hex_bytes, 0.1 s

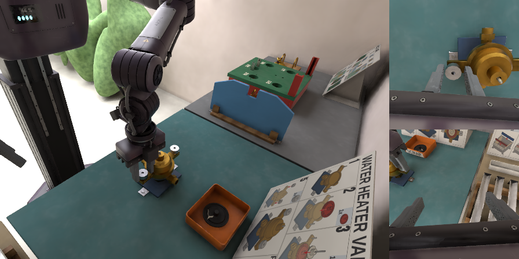R -327 354 254, 77 60 -20, -20 -6 -98, 110. L -87 462 396, 0 100 0, 68 0 73, 35. Base. Camera 548, 7 61 79, 99 -11 0

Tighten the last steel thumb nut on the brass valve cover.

8008008008008008000008008008008018057F0FFC800800800
